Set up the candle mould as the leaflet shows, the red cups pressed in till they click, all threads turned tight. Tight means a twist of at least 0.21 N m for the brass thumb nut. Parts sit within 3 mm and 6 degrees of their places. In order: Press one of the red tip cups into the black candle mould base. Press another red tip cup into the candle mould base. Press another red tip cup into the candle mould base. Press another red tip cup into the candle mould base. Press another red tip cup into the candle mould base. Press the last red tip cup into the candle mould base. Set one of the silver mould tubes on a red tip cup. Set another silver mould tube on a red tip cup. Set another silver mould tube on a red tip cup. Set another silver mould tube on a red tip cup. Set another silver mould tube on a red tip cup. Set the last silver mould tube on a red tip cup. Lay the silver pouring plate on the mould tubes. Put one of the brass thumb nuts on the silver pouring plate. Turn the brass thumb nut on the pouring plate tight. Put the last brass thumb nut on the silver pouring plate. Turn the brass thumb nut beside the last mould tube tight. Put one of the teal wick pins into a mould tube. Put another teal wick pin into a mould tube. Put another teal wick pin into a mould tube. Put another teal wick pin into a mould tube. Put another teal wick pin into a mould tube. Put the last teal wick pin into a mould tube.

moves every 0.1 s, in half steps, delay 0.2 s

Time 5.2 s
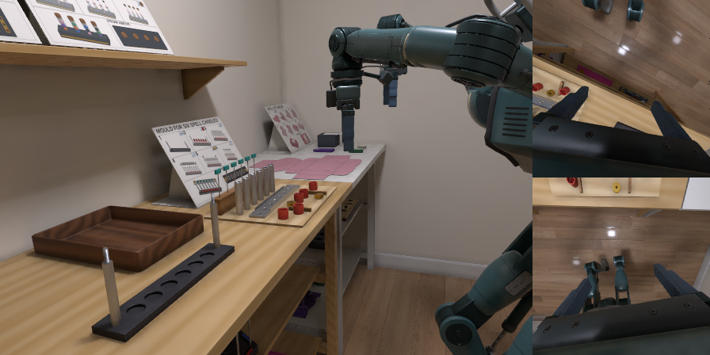C512 R591512543500600499517501599110e644469596 L544527468500600500484500401110e580485402

hold
R500494500 L500494500
R500482500e500482500 L500482500e500482500
R500468500e500466500 L500468500e500466500
R500466500e500462500 L500466500e500462500
R500476500e500472500 L500476500e500474500
R500488500e500486500 L500488500
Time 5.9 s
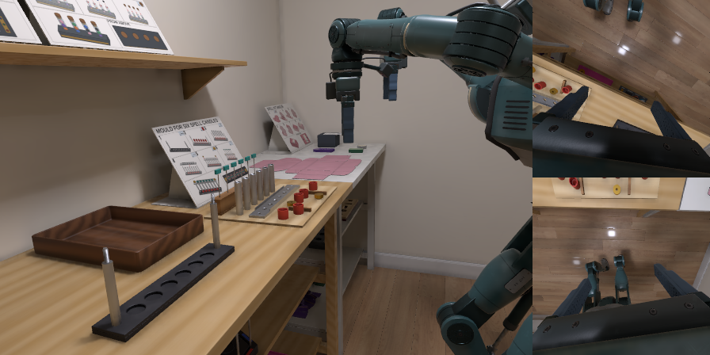C512 R591507543500600499517501599110e644465596 L544522468500600500484500401110e580481402

hold
hold
R500500500
L501500504502500499500
L504500507504500499500
L510500512509498495500
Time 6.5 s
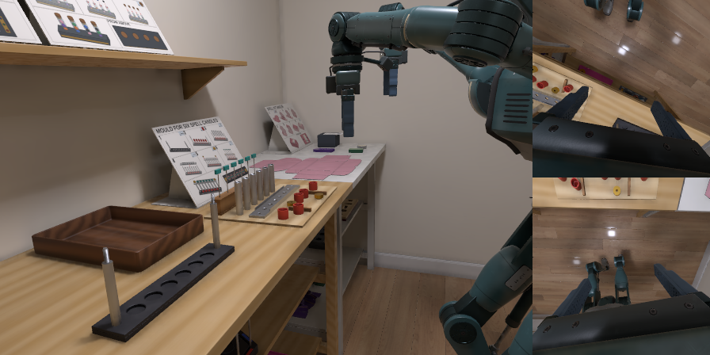C512 R591505543500600499517501599110e644461596 L544520468500600501484501401110e580478402

L514500519513496494500e503496495
L516500526517496493500e505492494
L521496533522496489500e506492492
L526492538525492486500e505498488
L532488543528490483500e506498486
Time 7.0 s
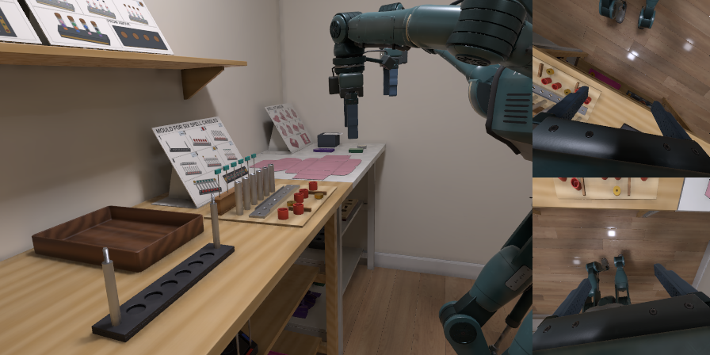C512 R591505543500600499517501599110e644462596 L548520473505599512486513402110e580478401

L534482548533488479500e507496483
L535474552537484478500e507496483
L535466554538482474500e509496481
L533456555541478471500e509496481
L528446556542474466500e510498478
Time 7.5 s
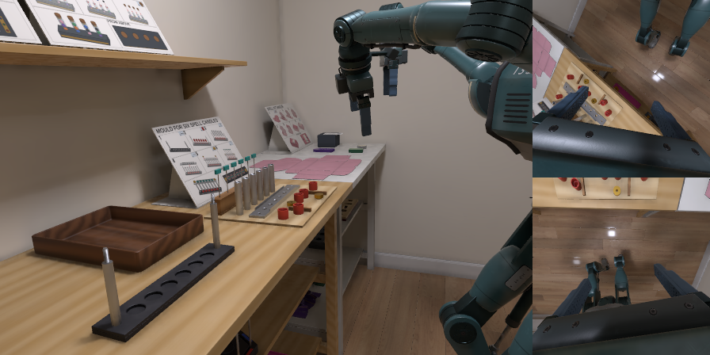C512 R591505543500600499517501599110e644461596 L557515486519588543503544410110e582476397

L522438552543470462500e511496480
L513428548543464457500e512496478
L501420544544460453500e513498475
L488416535543458449500e513498475
L470418524542454445500e515498474
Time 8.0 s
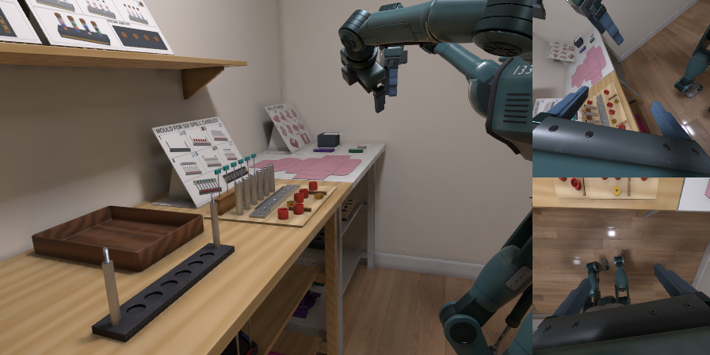C512 R591505543500600499517501599110e644462596 L562498501526553581547566441110e585475392

L454420512541450442500e515498474
L437426505538446440500e514498477
L423438501536444441500e509496487
L410458494531442443500e506496494
L405482483524442442500e503498497
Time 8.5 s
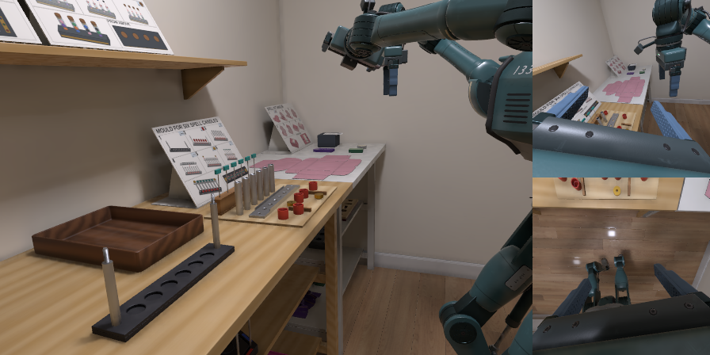C512 R591504543500600499517501599110e644461596 L550476505497509600592539499110e589474386

L408506472519440440500
L412530460512438438500e504494499
L424554450507440435500e504494499
L442580440500444433500e504494499
L463596434494444433500e504494499
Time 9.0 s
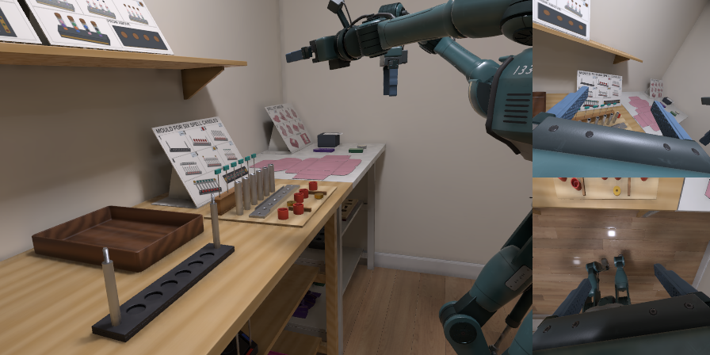C512 R591505543500600499517501599110e644462596 L525477497446508584582481554110e590473385

L487604429490448432500e504494499
L501602420489448430500e505494496
L507586408492444433500e508496491
L505562392500436437500e510502484
L507540385508432443500
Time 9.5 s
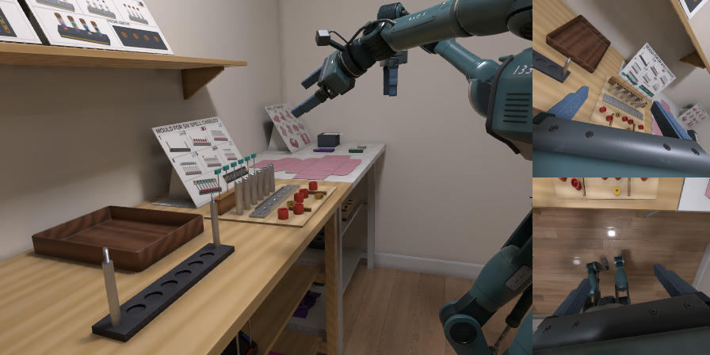C512 R591505543500600499517501599110e644461596 L519503477431554549520450584110e591471384

L515530387509432447500
L526524394508436450500
L536518407506440452500
L542514418505446455500e509510483
L547510427504450457500e509512483
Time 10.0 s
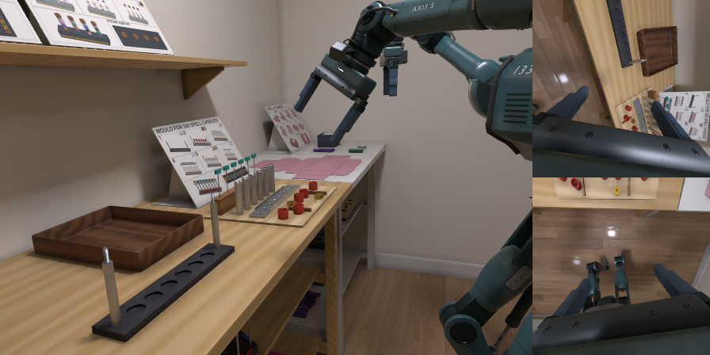C512 R591505543500600499517501599110e644461596 L525513448449585516443454568110e595472378

L550506437501456462500e510508484
L548500446500462466500
L545498455499468471500
L540496461498472473500
L534494469499478477500
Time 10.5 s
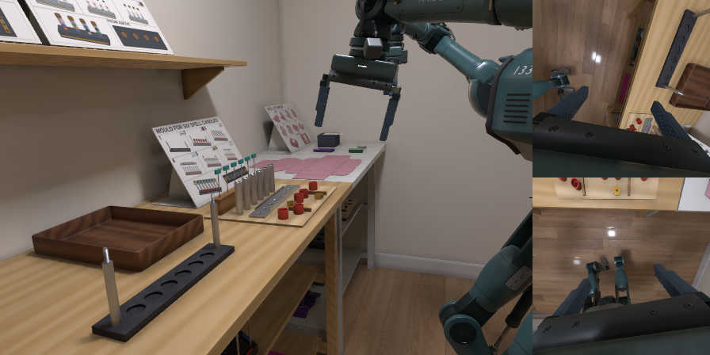C512 R591505543500600499517501599110e644462596 L539515430480598503409480535110e598474373

L530494474499482482500
L523496480498486486500
L515498489499492490500
L508498493500496494500
hold
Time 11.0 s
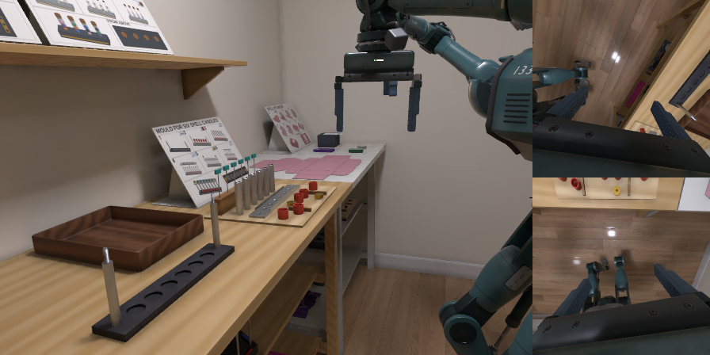C512 R591505543500600499517501599110e644462596 L547514423498600500402498518110e601475371

L502500499
hold
hold
hold
B502500496
B507500486
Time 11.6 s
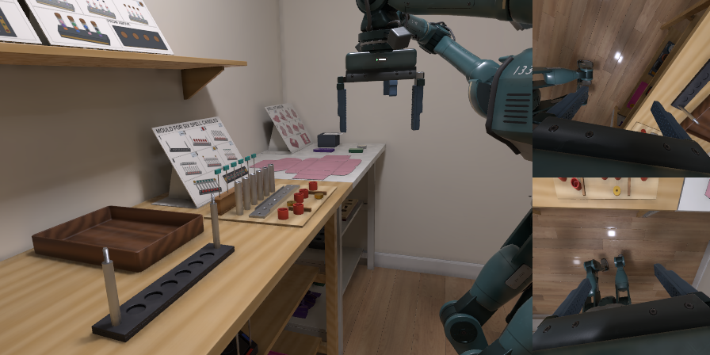C512 R591505543500600499517501599110e644462596 L548514422500600500401500517110e601475370

L498500501 B514499474
B520498463
B526498453
B531498444
B534497437
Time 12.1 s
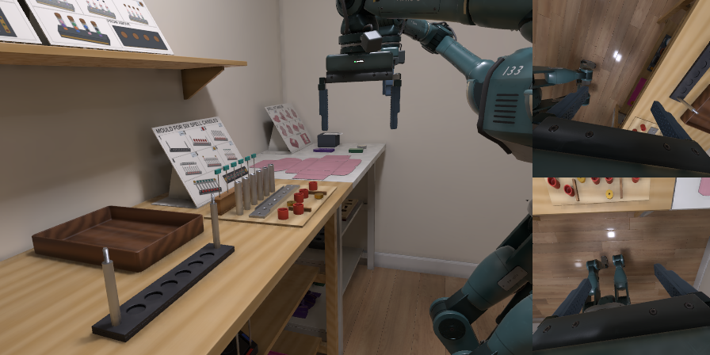C512 R591504550499600499524501597110e648462599 L539514433500600500403499524110e588475377

B536496431
B539496427
B540496425
B540496425
B540496424
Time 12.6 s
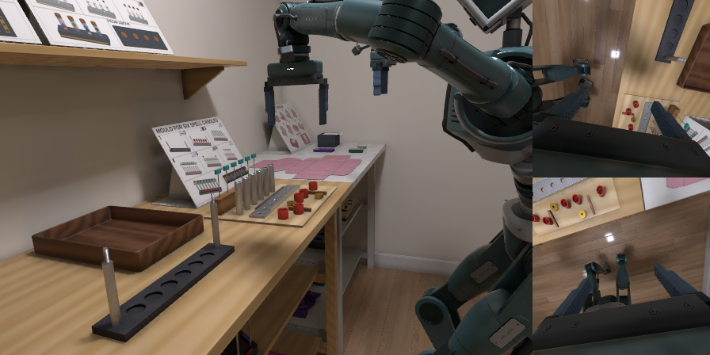C512 R593505574499600499547501588110e660462608 L514514473500600500412500548110e547475407

B539496427
B536497433
B532497440
B528498448
B523498457
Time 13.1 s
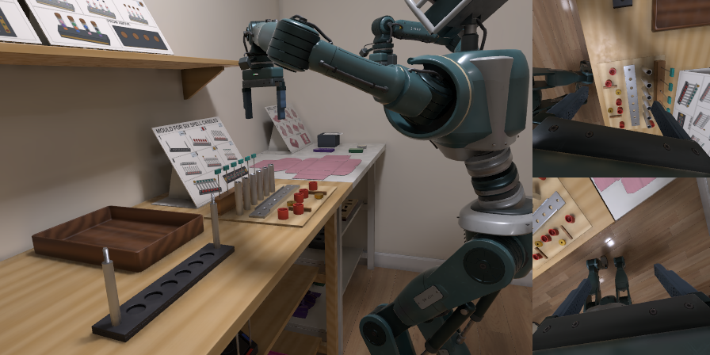C512 R602505600499600499570501571110e676462613 L498514525500600500429500570110e512475452

B517499467
B511499478
B505500490
hold
hold
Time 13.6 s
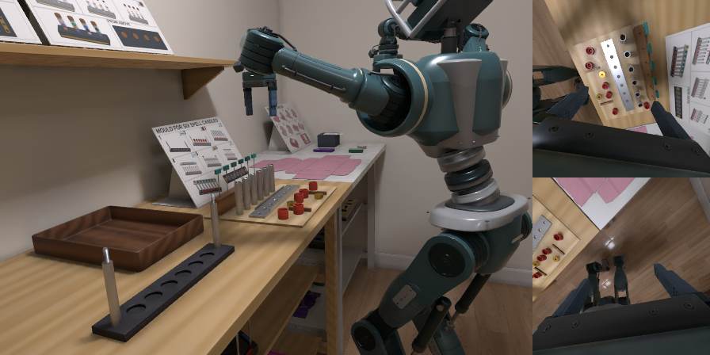C512 R610505612499600499580501560110e686462614 L496514554500600500440500580110e499475480

hold
hold
L505526484499492502493
L512554463495486506482
L516572449494482506500
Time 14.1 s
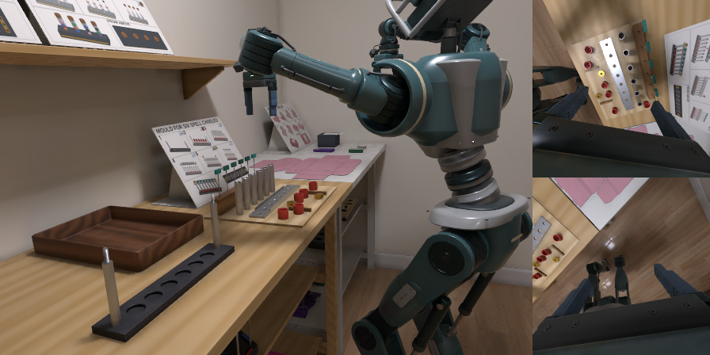C512 R611505612499600500580501560110e686462614 L497514554500600500441500580110e499475480

L517580445492478509484
L518584442492476509500e498530459
L520584444492476507489e499528463
L520584442492476507500e500530466
L520584442490478507488
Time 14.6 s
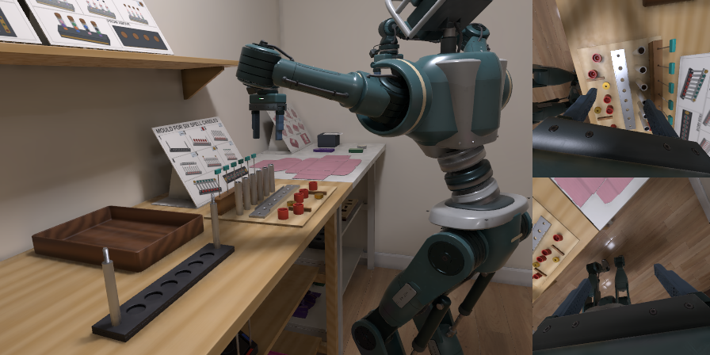C512 R611505612499600500580501560110e686462614 L501533541493600494427499568083e497483470

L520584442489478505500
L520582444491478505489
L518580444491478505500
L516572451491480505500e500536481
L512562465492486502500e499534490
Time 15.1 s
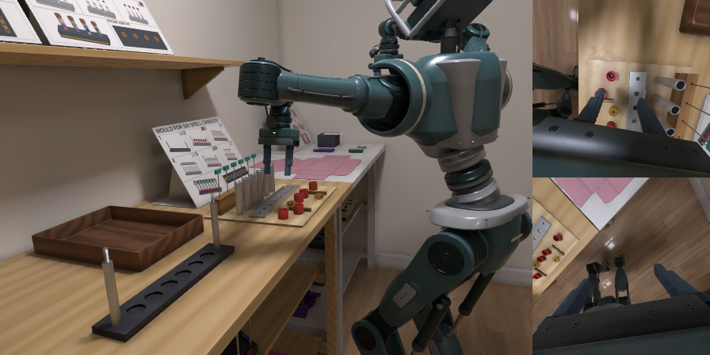C512 R611505612499600500580501560110e686462614 L506557525490598483413500550053e497492461

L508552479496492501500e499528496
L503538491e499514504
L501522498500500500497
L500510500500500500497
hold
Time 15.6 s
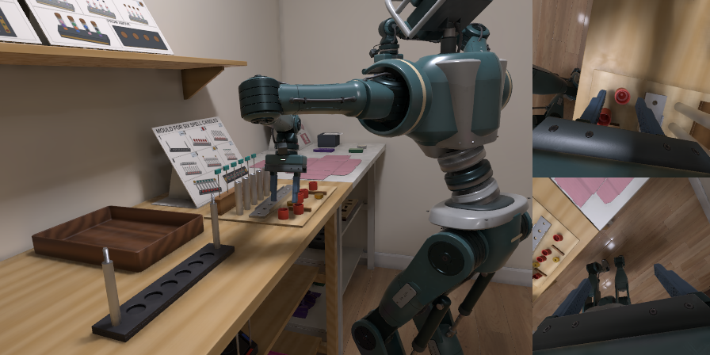C512 R610504612499600500580501560110e686462614 L509573516490597476408500540052e497500459

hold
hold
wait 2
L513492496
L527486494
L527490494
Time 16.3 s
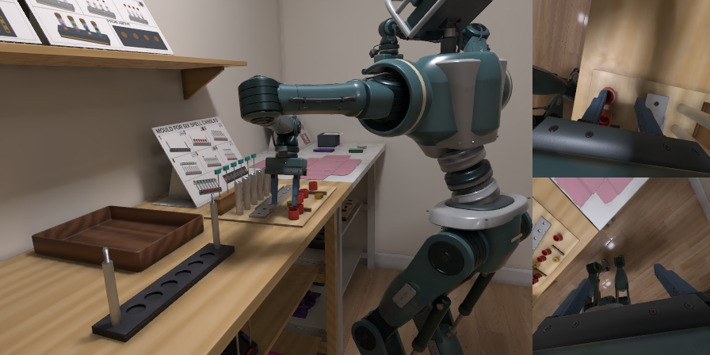C512 R611505612499600500580501560110e686462614 L509575516490597476408500540049e497500459

L521498494
L513506496
L504510499
hold
L500502500
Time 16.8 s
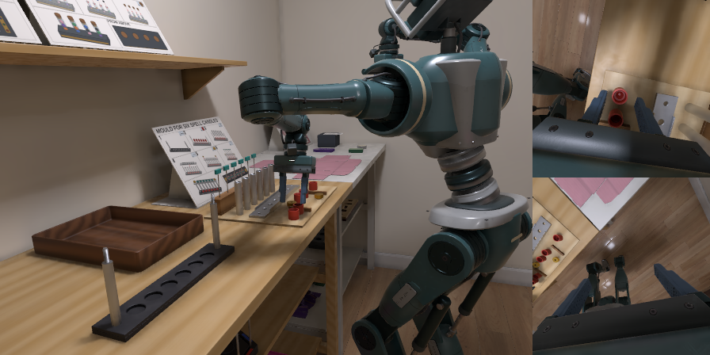C512 R611505612499600500580501560110e686462614 L515574515490597476408500540049e497500459

hold
hold
L500514500
L499530498498502499491
L499532498
L502526499500500500500
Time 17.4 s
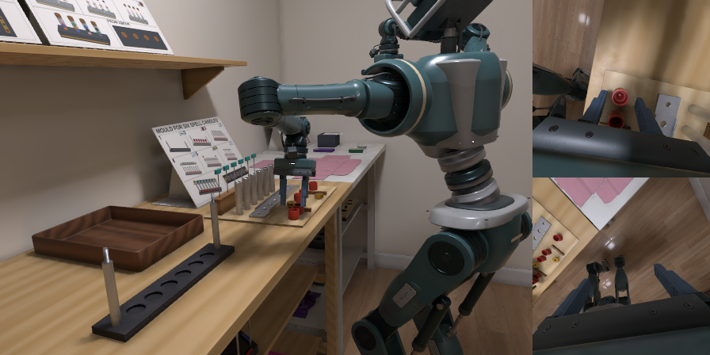C512 R611505612499600500580501560110e686462614 L515576515490597476408500540049e497501460

L502516499
hold
hold
L500500500500500500477
hold
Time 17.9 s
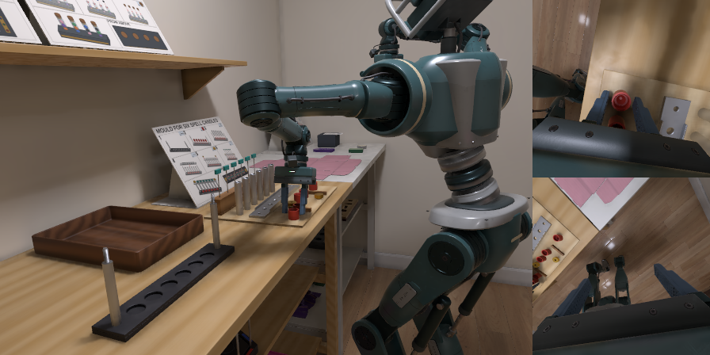C512 R611505612499600500580501560110e686462614 L515581515490596476408500540040e496502462

hold
hold
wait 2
L493468492
L485440479
L467440454
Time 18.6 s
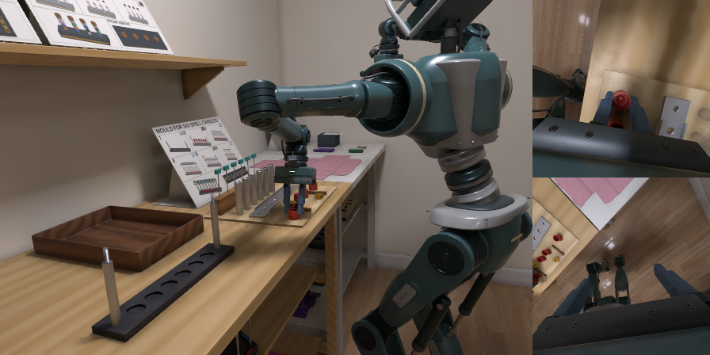C512 R611505612499600500580501560110e686462614 L515581515490596476408500540029e496502462

L449454428
L443462415
L440464414
L440464414
L443464415
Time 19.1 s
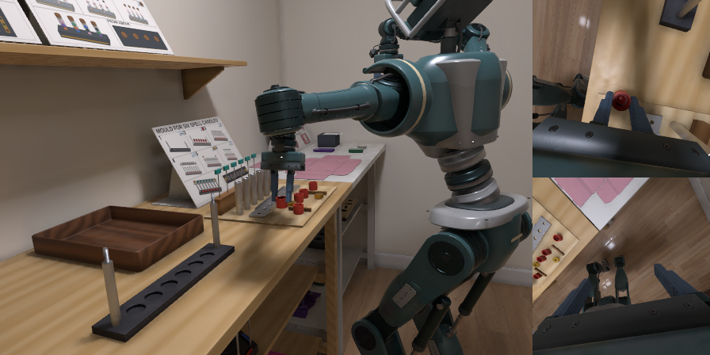C512 R610505612499600500580501560110e686462614 L505567500491597477408501540029e508507438

L440466414e559508448
L440464412e552488459
L440462412e544472468
L440466414e539458471
L440478414e535466477
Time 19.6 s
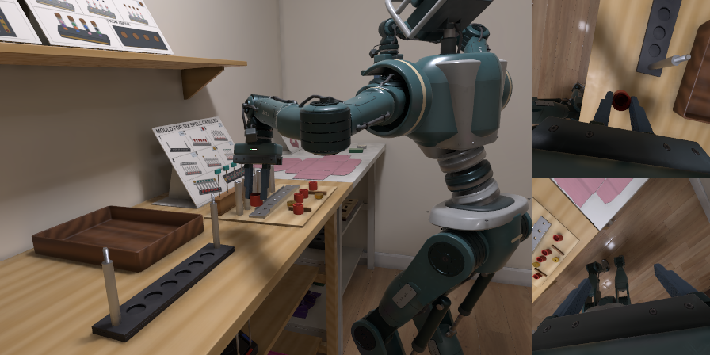C512 R611505612499600500580501560110e686462614 L489557476491597477408501540029e527511421

L438490412499500502500e525484486
L437506411e520494490
L440522412e513498494
L440528412498500501500e504500499
L440530414e498500501
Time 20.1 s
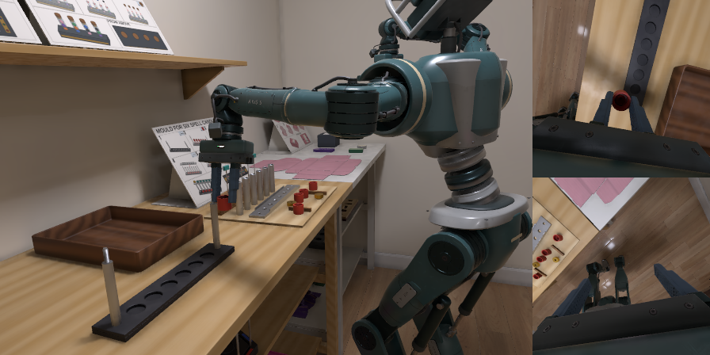C512 R611505612499600500580501560110e686461614 L473553452490597477408500540029e535505415

L438530414e488502508
L440530414e482502510
L440530414e473502515
Re500502500 L438530414e465508521
L441530418
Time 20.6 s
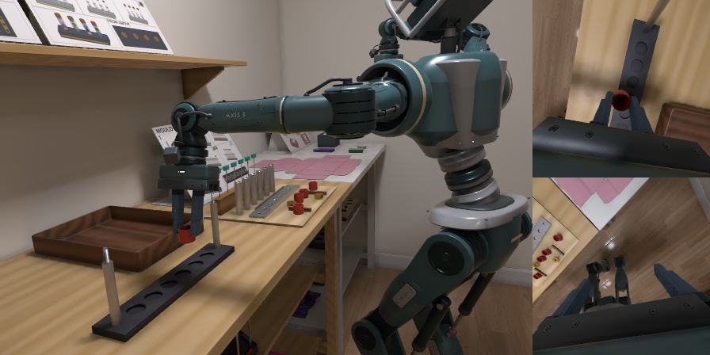C512 R611505612499600500580501560110e686462614 L457561427490597476408501540029e534505416

L446530425
L458534444
L472536465
L485532484
L494522495
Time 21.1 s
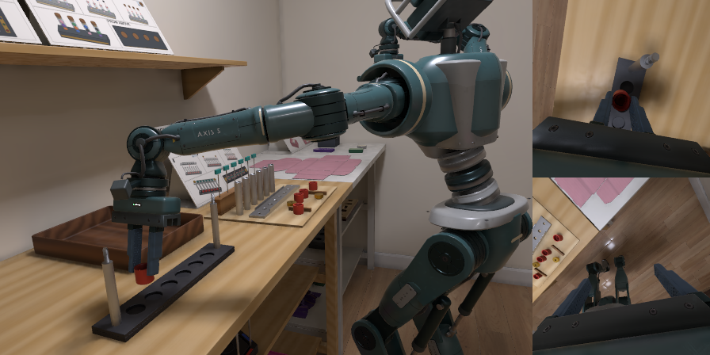C512 R610505612499600500580501560110e686462614 L442569405490597476408500540029e522506424

L498512501
hold
hold
hold
L494510506
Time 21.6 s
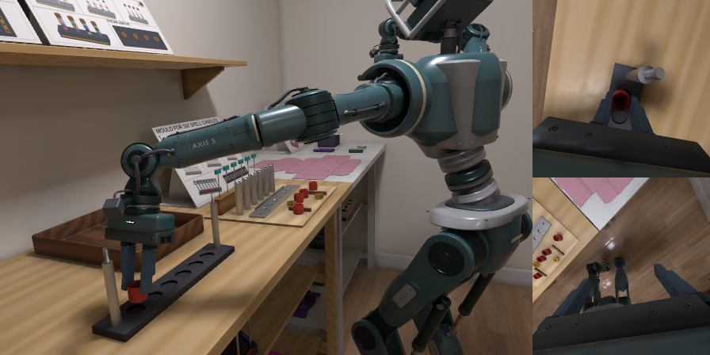C512 R611505612499600500580501560110e686462614 L440574403489596476408500540029e520507426

L486522510
L488524508
L495520504
L500516500
L500512500
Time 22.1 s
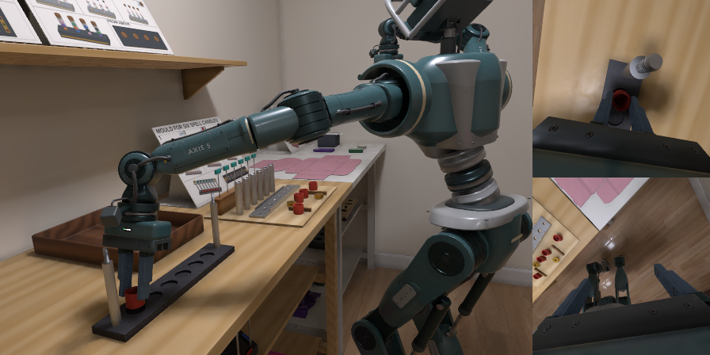C512 R610505612499600500580501560110e686462614 L438579405490596476408500540029e517508429

L500510500
L500510500
L500510500
L500518500
L500524500
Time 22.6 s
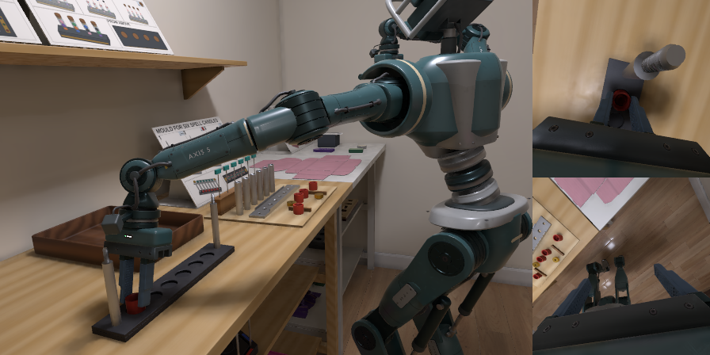C512 R611505612499600500580501560110e686462614 L438581405489596476408500540029e516508430

L502530499
L502532499
hold
hold
L501514502
L501500502
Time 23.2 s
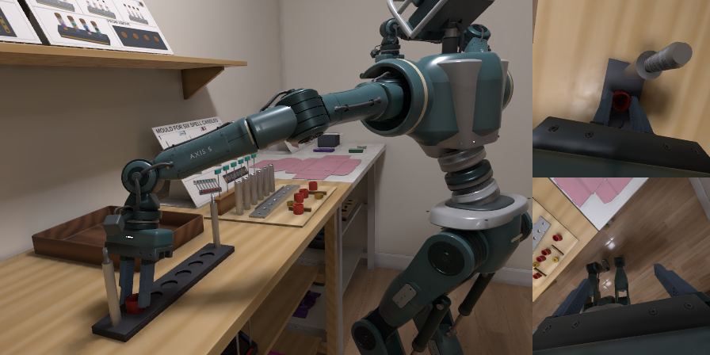C512 R612505613499600499580501560110e686462614 L438581404488596475408499540029e515508431

L501496502
L501494502
hold
L501494502
hold
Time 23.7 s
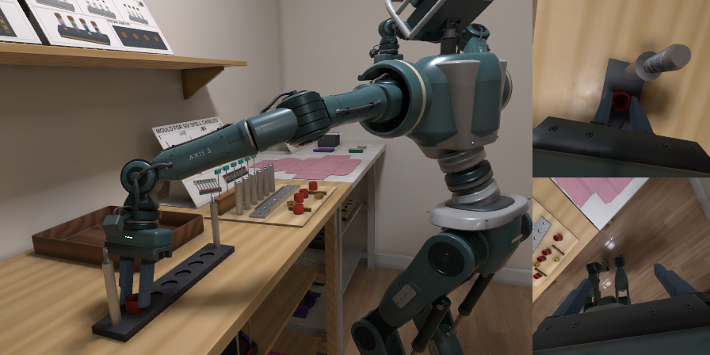C512 R610504612499600500580501560110e686462614 L438581404489596476408499540029e516508429

hold
L500498500500500500500
hold
hold
hold
L500500500
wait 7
L500500500500500500510
L500500500500500500508
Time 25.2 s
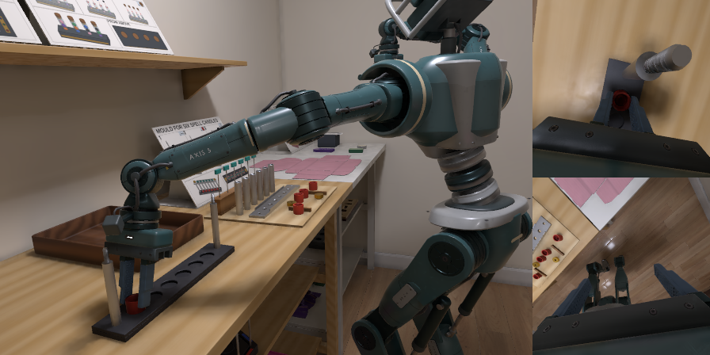C512 R611505612499600500580501560110e686462614 L438581404488596476408499540029e516508429

hold
hold
L501498502500500500510
L509474510501500498500
L519448521501500496500
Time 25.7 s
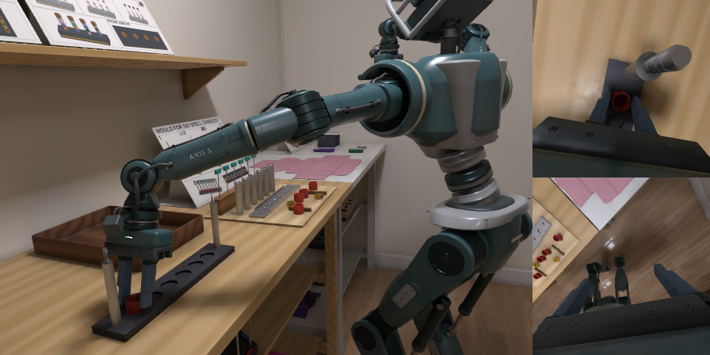C512 R611505612499600500580501560110e686462614 L438581404488596476408499540038e516508429

L539452545
L558470566500500500500
L570478577
L570480579e553496467
L571480581e544500474
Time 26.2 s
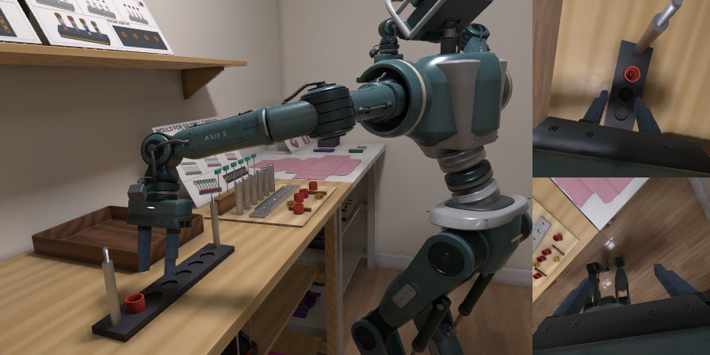C512 R611505612499600500580501560110e686462614 L448571416490596476408500540047e526505421

L571482581e535498479
L571484581e526496484
L571486583e519498488
L571490583
L571498583502500499500
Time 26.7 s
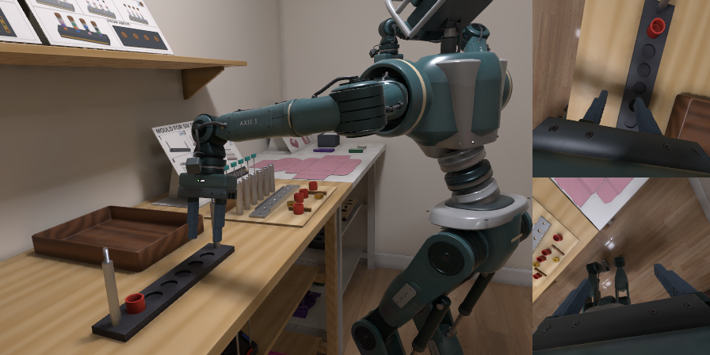C512 R611505612499600500580501560110e686462614 L467566438489596476409500540047e537504414

L571502581e498504501
L571504583
L572506585
L571506583501500498503
L569506583e455508524
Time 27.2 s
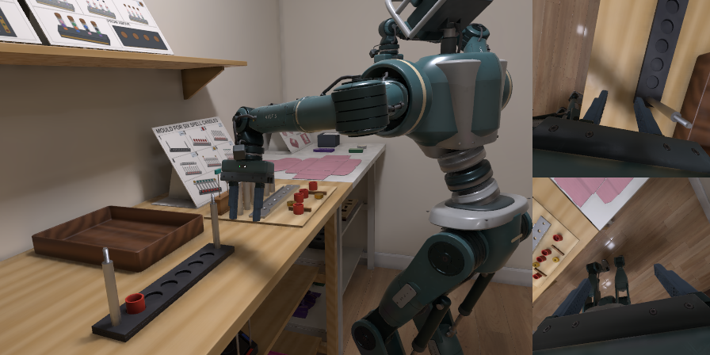C512 R611505612499600500580501560110e686462614 L486565461489596476409500540047e538504414

L564506587e442510535
L559506589e427506549
L557506591e418502567
L551508593e414504581
L546508597
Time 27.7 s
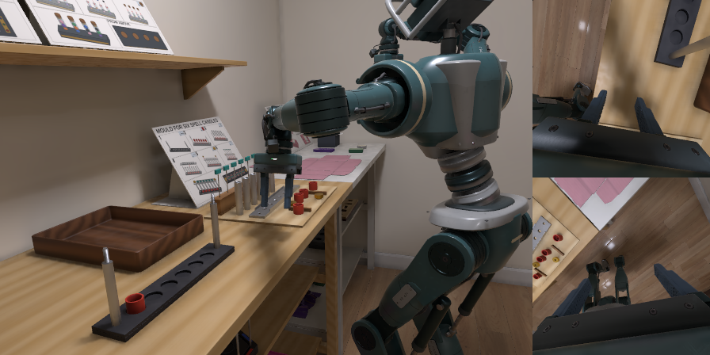C512 R611505612499600500580501560110e686462614 L504566485489596476409500540050e524505423

L542506598
L539506601
L536508598
L534508590e457500613
L525516568502500499500
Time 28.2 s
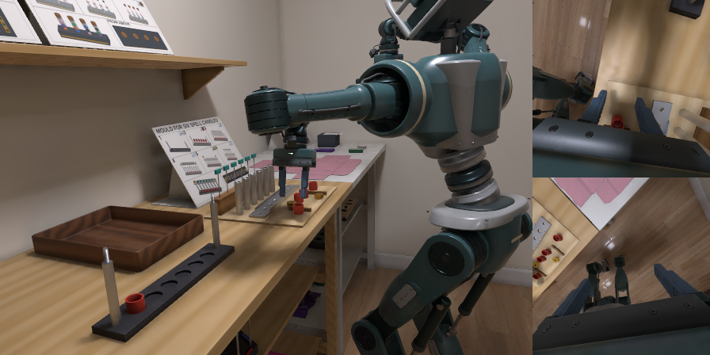C512 R611505612499600500580501560110e686462614 L516568512490596475409500540050e501506451

L516526545
L509528522
L502522508
L500512500
hold
